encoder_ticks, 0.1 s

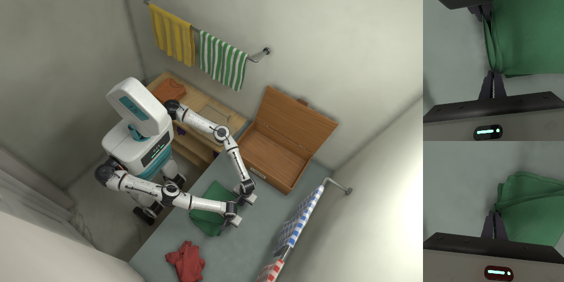R joints 85 -16 -123 15 -61 75 122, 622 -9 834, 6 1 -100, -100 4 -6, 4. L joints 88 10 -110 44 103 -72 -59, 626 136 834, 5 -1 -100, -100 4 -5, 5. Torso joints 356. Base. Camera 677 -376 2303, -26 44 -86, 82 57 5
3021,1866,648,2222,1349,2900,3433,4,3054,2167,800,2552,3215,1224,1372,5,356,0,0,2048

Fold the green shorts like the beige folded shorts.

3027,1876,647,2244,1347,2895,3445,25,3055,2167,798,2555,3212,1225,1375,25,356,0,0,2048
